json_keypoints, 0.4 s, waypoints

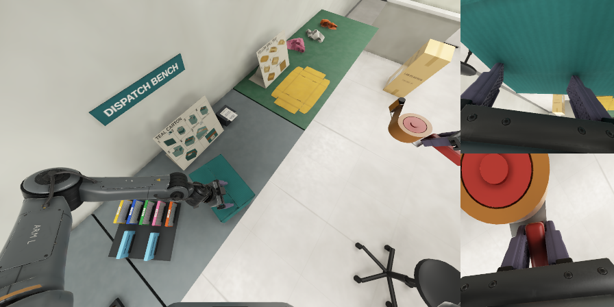R 523 -765 492, 40 7 -91, 46 -88 13, 26. L 368 15 254, 15 -53 -83, 96 27 0, 94. Base. Head 0 64. Camera 222 0 1003, 44 0 -90, 0 -100 0
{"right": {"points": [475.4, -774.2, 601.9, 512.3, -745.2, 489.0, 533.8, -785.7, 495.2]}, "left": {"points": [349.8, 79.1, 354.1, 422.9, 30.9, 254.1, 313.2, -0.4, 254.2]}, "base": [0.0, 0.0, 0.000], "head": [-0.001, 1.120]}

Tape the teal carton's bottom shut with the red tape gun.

{"right": {"points": [474.7, -774.9, 602.9, 518.5, -756.7, 492.3, 527.8, -774.2, 494.9]}, "left": {"points": [337.6, 59.6, 352.6, 411.0, 12.9, 252.3, 301.7, -19.4, 252.0]}, "base": [11.4, 26.1, -0.018]}
